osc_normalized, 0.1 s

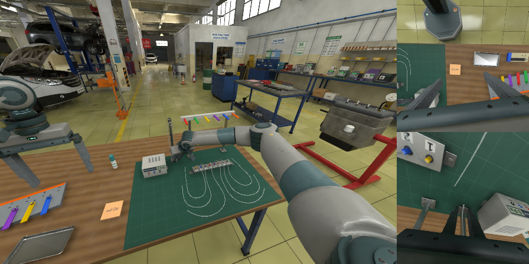R 810 -211 37, 53 14 -84, -10 99 10, 26. L 608 209 284, 0 0 -100, 0 100 0, 128. Camera 138 -40 620, 78 -38 -49, -44 -90 0

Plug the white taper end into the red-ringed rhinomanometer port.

[0.000, 0.000, 0.000, 0.000, 0.000, 0.000, 0.68, 0.000, 0.000, 0.000, 0.000, 0.000, 0.000, -1.00]
